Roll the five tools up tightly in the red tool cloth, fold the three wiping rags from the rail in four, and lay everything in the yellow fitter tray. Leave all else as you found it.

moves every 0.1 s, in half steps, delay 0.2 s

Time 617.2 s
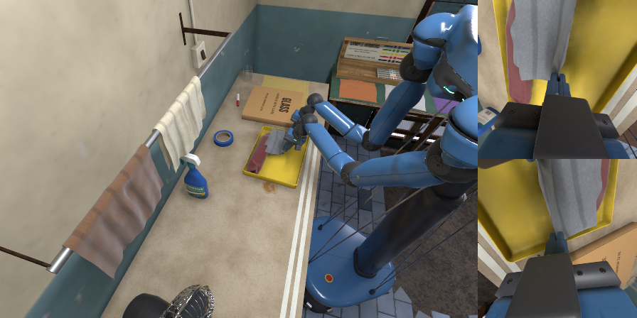C548 R571742509464593504413465535003e650703453 L560743478469594517588535469004e607688393

R530518488497500492500 L526518489497500492500
R526516489497500492500 L525516491497500492500
R519512493498500494500 L519510493498500494500
R511508496501498496500 L511506496499500496500
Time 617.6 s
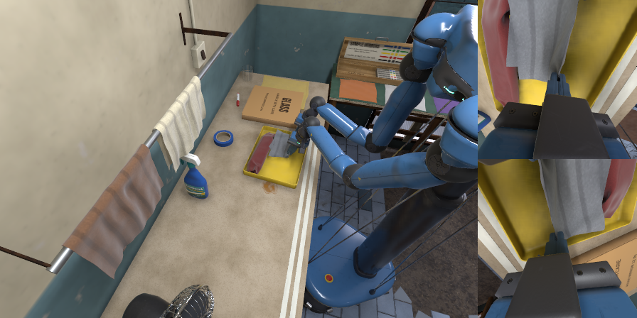C548 R578747506469595502411471536003e652703450 L566747476474595515590529469004e608689392

R506504498 L506504498
R502500499499500498500
hold
hold
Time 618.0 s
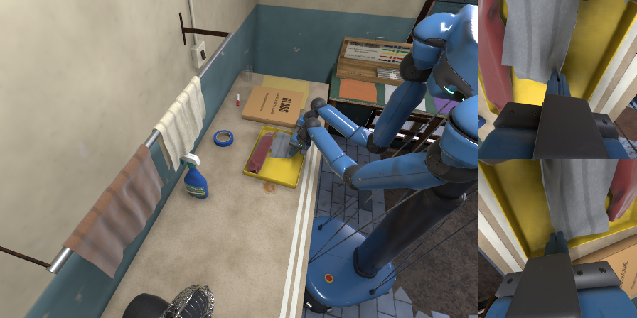C548 R580748506471596502410473535003e653703449 L567748475476596514591528468004e608689391

R498496501 L498494501
R496490501501500502500 L496488501
R494482502 L494482502
R492476503501500502500 L492478503501500502500
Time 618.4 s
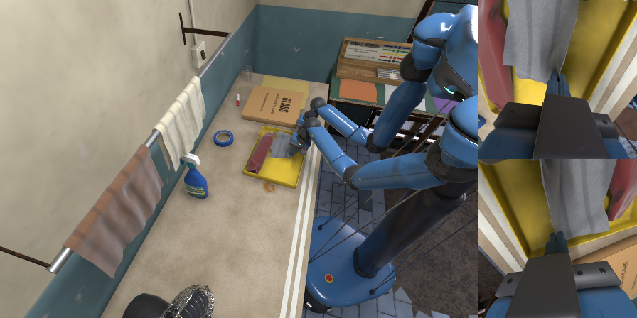C548 R579747506471596502411472535003e653703450 L567747475476596515591528468004e608689391

R491470505501500502500 L491474505
R491468505501500504500 L491470505501500502500
R489470504 L491470503501500504500
R489472504501500502500 L489472504
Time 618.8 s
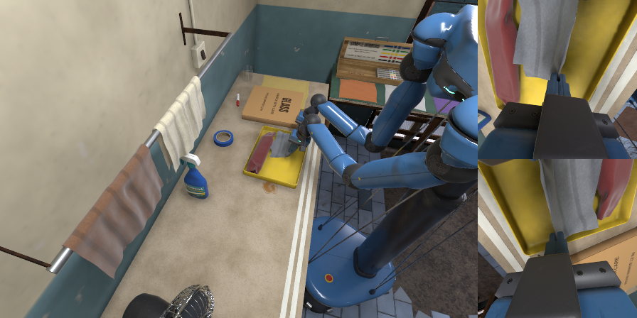C548 R577740507469595503411470535003e651703451 L565741476475596515590529468004e607688392

R487472505501500504500 L487474505501500504500
R485472505502500506500 L485474505499500504500
R483472506502500506500 L483474506500498506500
R481472507502500506500 L483474506502498506500
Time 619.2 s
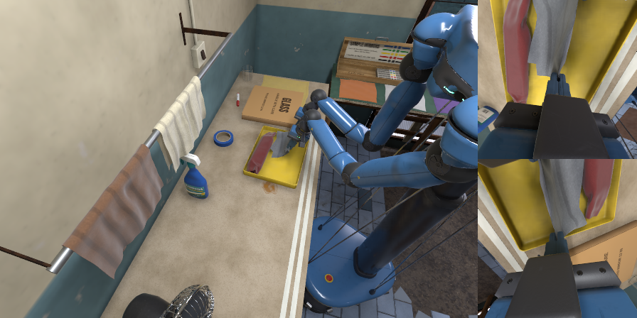C548 R574734508466594504412467535003e649703453 L562735477472595516589532468004e607687394

R481472507501500504500 L483474506504500505500
R483476506501500504500 L483478506502500506500
R487482505501502504500 L487484505501500504500
R491488503 L492490503501500502500
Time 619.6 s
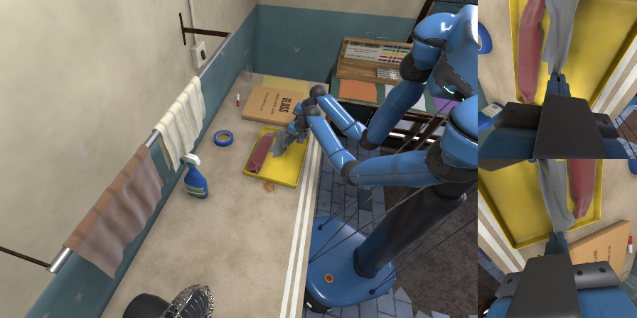C548 R570729509463593505414464535003e646702456 L559730479468593517588536470004e606686395

R496494501501500502500 L496494501
hold
hold
R500498500
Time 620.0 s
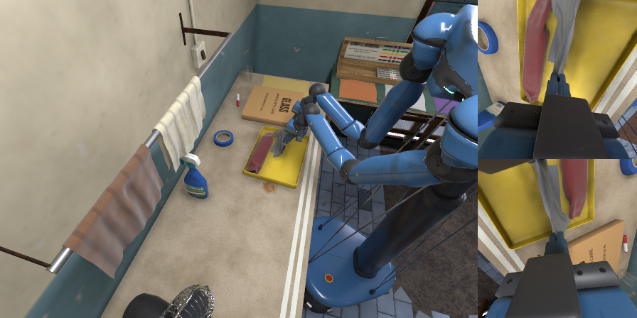C548 R569727510462592505414462535003e646702456 L557728479467593517588537470004e605686395

hold
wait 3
R504504499 L504502499
R508508497499500498500 L508508497499500498500
R513514495499498496500 L513514495
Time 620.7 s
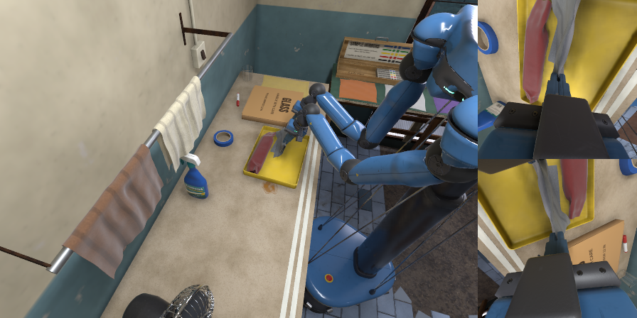C548 R569727510462592506414462535003e646702456 L557728479467593517588537470004e605686395

R519520493498498494500 L516520492499500496500
R521526493498500494500 L520524491498500494500
R523528492497500492500 L523526492497500492500
R525528491497498492500 L521524493497500492500
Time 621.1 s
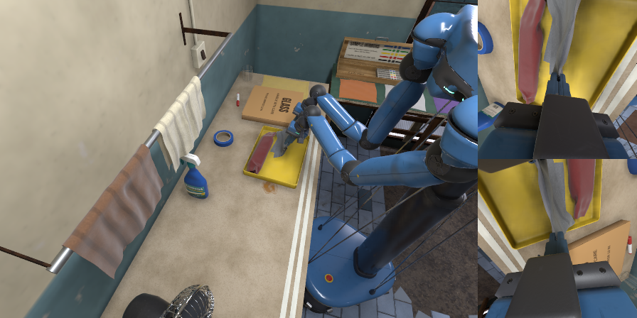C548 R572731509465593504413465535003e648703454 L560732478469594516589535469004e607687394

R523528492497498492500 L521524493497500492500
R520528491497500491500 L521526493497500492500
R522528490497500491500 L520528491497500491500
R525530491496498489500 L522530490496502489500
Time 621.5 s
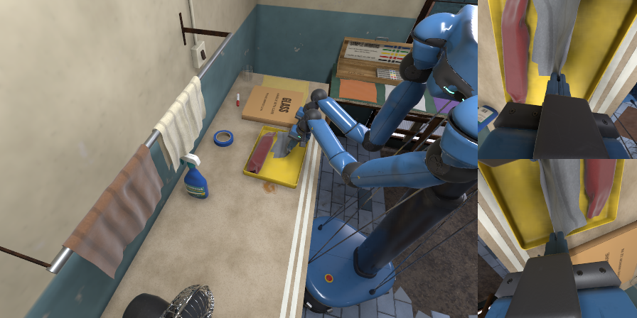C548 R577737507470595502411471535003e650703452 L565738476474596514590529468004e607688393

R523532492495498487500 L522530490495502487500
R521530493496498489500 L523528492495500487500
R519526493496500489500 L519524493496500489500
R517520494497500491500 L515518495497500492500
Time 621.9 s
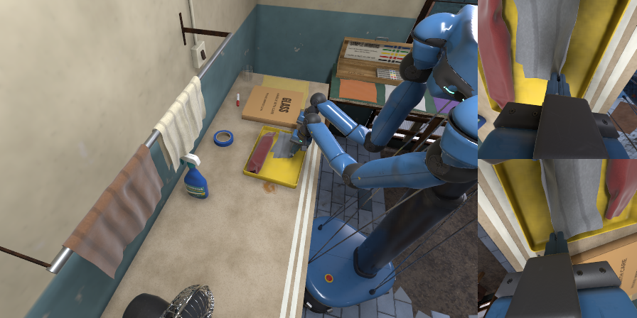C548 R582744505478598498408480535003e651703451 L570745474483598512592520467004e607688393

R511512496 L509512497498500494500
R506506498499500498500 L506506498
R502502499499500498500
hold
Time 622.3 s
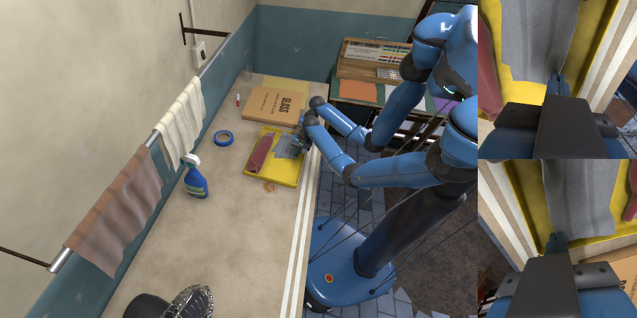C548 R585748504483599496408485535003e651703451 L573748474488599510593514467004e607688393

hold
hold
R500500500502500499500 L499502498
hold
R502502499500500500510 L502502499500500500510
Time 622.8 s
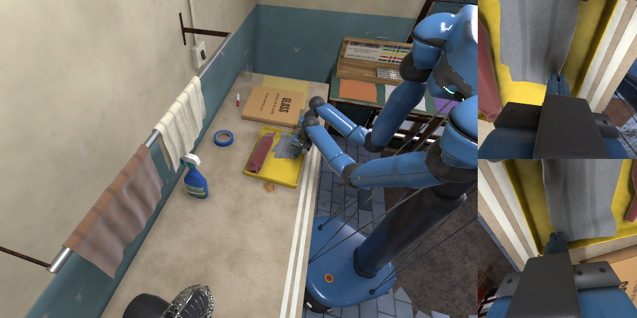C548 R585748504484599496407486535003e651703451 L573748474488599510593514467004e607688393

R502500499500500500506 L502500499500500500505
R502498499500500500514 L501500497500500500513
R502496499 L503498497
R504496499500500500513 L504494499499500498519
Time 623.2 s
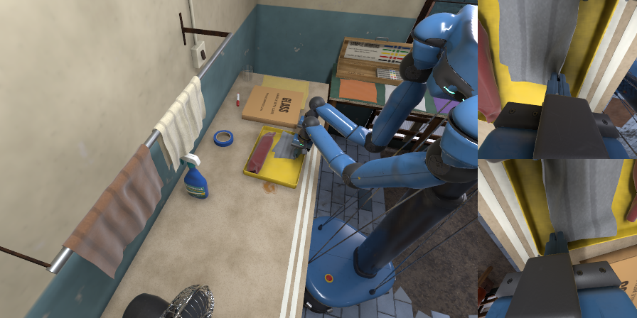C548 R585748504484599497407486535011e652703451 L573749473488599510593514467004e607688392

R503494497 L504492499
R503492497500500500505 L502492499500500500516
R505490496 L505490496
R507486495 L507486495
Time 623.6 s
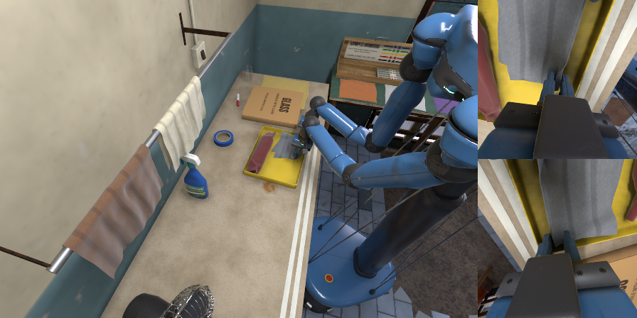C548 R586747504484599497407486535027e652703450 L574748473489599509593513466028e608689392

R507480495 L507480495
R507476495499500498503 L507476495500500500503
R505476496 L507476495
R502476495500500500500 L502476495
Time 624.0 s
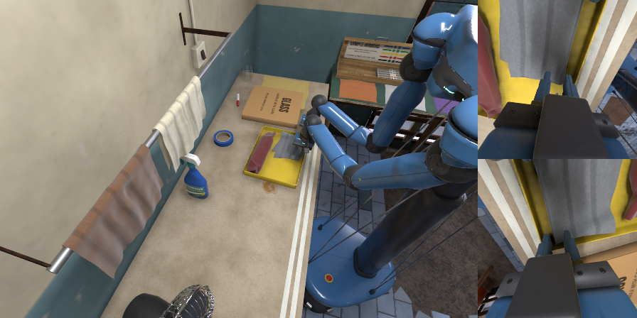C548 R587744503484599497407486535030e653703450 L575744472489599510593514466031e608689391

R497474497501500502500 L499474496501500502500
R493472498501500504500 L493472498501500504500
R487470500502500506500 L489472500502500506500
R484470501503500508500 L485470501503500508500
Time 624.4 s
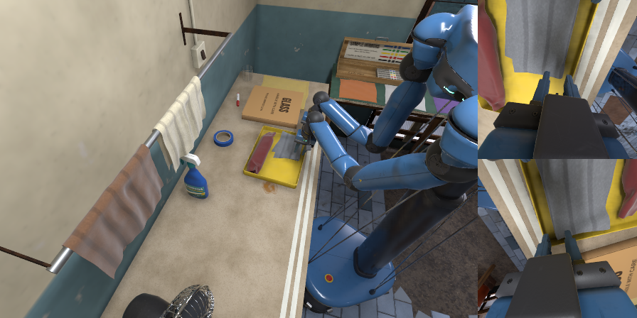C548 R587738502483599497408485535030e652703450 L575738471488599510593515466031e609690390

R482472502503502509500 L485470501503500509500
R482474502503502509500 L485474501503500509500
R485480501502500506500 L490480501502500506500
R492486501501500504500 L492486501501500504500
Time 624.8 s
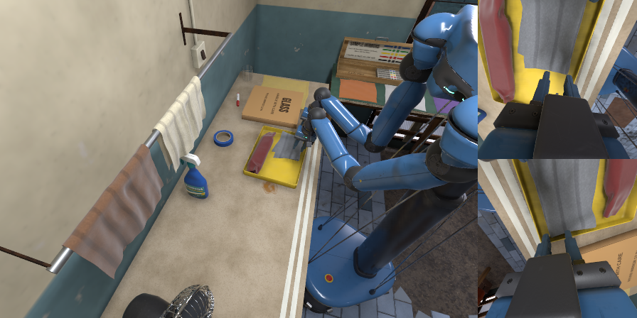C548 R584732502477597500409479536030e651703451 L572732471482598512592521467031e609690390

R496492501
hold
hold
hold
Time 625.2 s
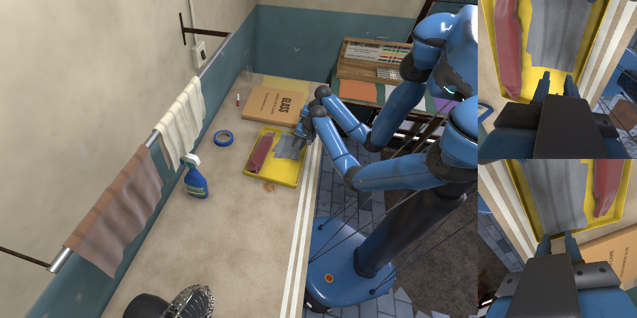C548 R582729502475597501409476535030e651703452 L571729471480597513591524467031e609690390

R500500500
R500500500500500500503 L499498498501498502500
R497500499502502499500 L494494494499498504500
R493500498502506499504 L487488486499500504500
R490500495501510497500 L478478474499500509500
R485500493503514497500 L470472464498498513500
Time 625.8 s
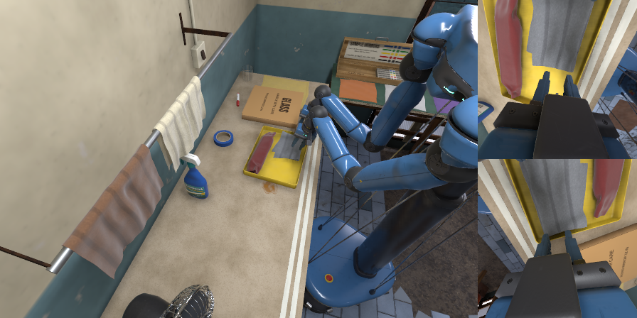C548 R582729502475597502410476536034e651703452 L570729470478597513591525468031e609691389

R482498491503516497500 L467472461498498513500
R482498489501516496504 L467474459500498511500
R479502488499518496500 L468476458501498510500
R476502487497520497500 L471478459501498508500
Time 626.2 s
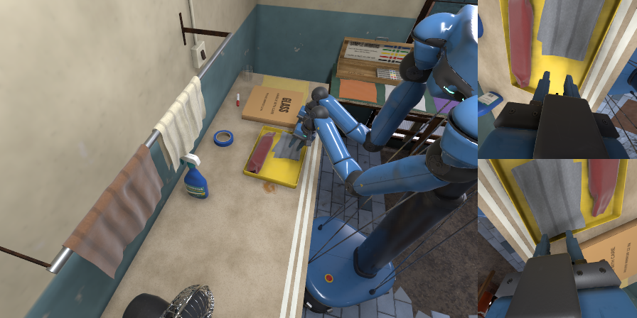C548 R578729501478597506414478546038e649703453 L563723463469594512589533468031e609693384

R473502484496524495500 L470476455501498508500
R468506481496528495503 L468476452503498508500
R462508477496532495500 L469476447503498508500
R459508474494534494500 L468474445501498508500
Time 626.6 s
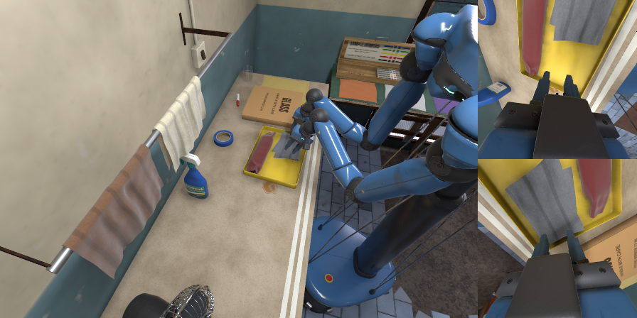C548 R573730498483598507422482560041e645702455 L557718453463592513587539470031e609696378

R459508474494536494500 L466476444501498508500
R459510474494536494504 L466476446503498508500
R457512473494536494500 L468476445503498508500
R457514473494536496500 L469478447503496508500
